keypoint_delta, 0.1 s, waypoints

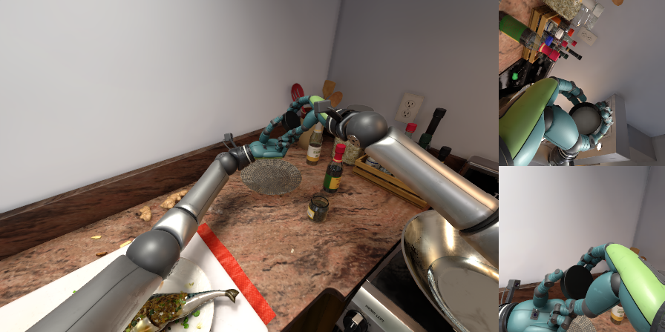R 122 248 591, -57 64 52, 12 -56 82, 55, tips 15 11 125, 24 81 125, 6 81 125, -10 40 59, -21 39 53. L 113 259 598, 54 -84 -10, -80 -47 -37, 59, tips 15 -8 124, 24 -82 125, 6 -83 126, -10 -43 56, -22 -42 51. Camera 1470, 0 56 83, 100 0 0

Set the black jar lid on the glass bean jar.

R510500490502492512498508488t501518498i499490499m500491498r499502498l500501498 L495515505481489491519511509t500513500i500484500m500485500r500502504l500502503
